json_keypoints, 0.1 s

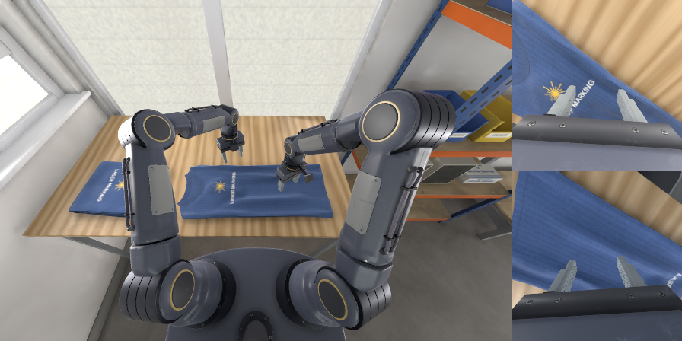R 435 -136 109, -6 0 -100, -55 84 3, 67. L 583 107 109, -6 1 -100, 51 -86 -4, 68. Base. Head 0 54. Camera 46 0 754, 58 0 -81, 0 -100 0
{"right": {"points": [442.1, -135.5, 228.9, 458.7, -172.3, 107.7, 411.1, -99.1, 110.5]}, "left": {"points": [590.7, 106.6, 228.6, 606.0, 69.4, 107.2, 560.5, 145.1, 110.4]}, "base": [0.0, 0.0, 0.000], "head": [0.000, 0.950]}

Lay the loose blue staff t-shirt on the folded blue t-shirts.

{"right": {"points": [421.0, -104.3, 227.3, 434.6, -144.1, 106.8, 396.9, -65.3, 108.1]}, "left": {"points": [586.5, 78.7, 226.9, 598.4, 38.5, 106.0, 563.8, 119.9, 107.9]}, "head": [-0.001, 0.949]}
